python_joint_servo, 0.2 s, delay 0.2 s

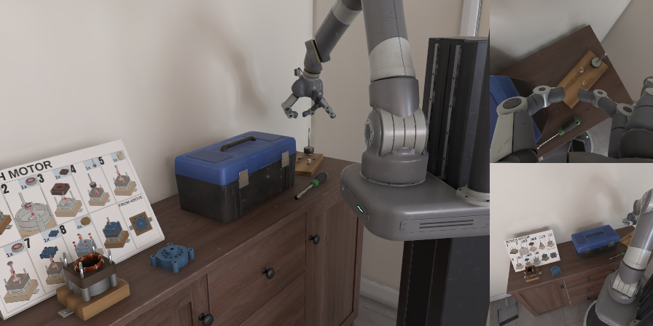R joints 95 21 14 104 -10 32 76, 151 -642 220, 12 -45 -88, -97 -25 -1, 20, tips 0 -23 158, 30 125 157, 0 20 160, -30 125 157. Torso joints 723. Base. Camera 473 915 555, -7 -95 -31, -100 8 -3
arm.servo_j([1.655, 0.371, 0.236, 1.816, -0.181, 0.557, 1.328])
arm.gripper.move(0.020)
arm.move_thumb(0.000, -0.023, 0.158)
arm.move_index(0.030, 0.125, 0.157)
arm.move_middle(0.000, 0.020, 0.160)
arm.move_ring(-0.030, 0.125, 0.157)
torso.move(0.723)
base.move(0.000, 0.000, 0.000)

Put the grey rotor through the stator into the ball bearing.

arm.servo_j([1.632, 0.549, 0.125, 1.652, -0.183, 0.491, 1.417])
arm.move_index(0.030, 0.124, 0.157)
arm.move_middle(0.000, 0.021, 0.160)
